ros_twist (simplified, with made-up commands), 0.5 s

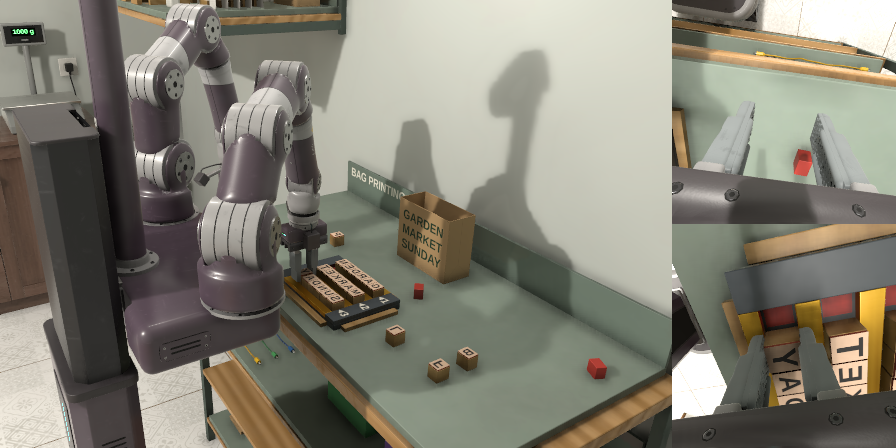R 338 122 860, 0 1 -100, 100 0 0, 29. L 272 339 916, 0 -1 -100, 4 100 -1, 52. Base. Camera -261 -966 1526, 49 78 -40, 85 -53 2

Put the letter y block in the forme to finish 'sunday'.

right_twist: {linear: {x: -0.001, y: -0.003, z: 0.001}, angular: {x: 0.02, y: 0.01, z: 0.00}}
right_gripper: {position: 0.044}
left_twist: {linear: {x: 0.000, y: 0.000, z: 0.000}, angular: {x: 0.00, y: 0.00, z: 0.00}}
left_gripper: {position: 0.052}
cmd_vel: {linear: {x: 0.000, y: 0.000}, angular: {z: 0.000}}
